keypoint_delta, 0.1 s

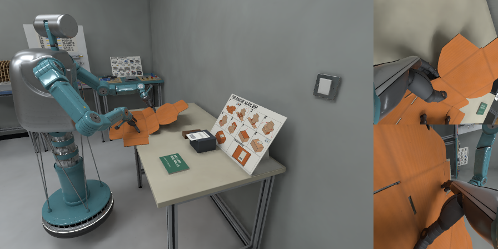R -325 584 1297, 56 78 27, -39 -3 92, 96, tips 18 -38 105, 22 129 108, 4 130 108. L -252 516 1492, 33 14 -93, -31 -92 -25, 46, tips 15 -17 124, 21 -78 126, 5 -77 125. Base. Camera 1366, 0 40 92, 100 -1 0

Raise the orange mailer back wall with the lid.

R498509499498501500498501499t506505503i507497502m500500500 L509497486494505500503491499t500500500i500501500m500504500 B500500500
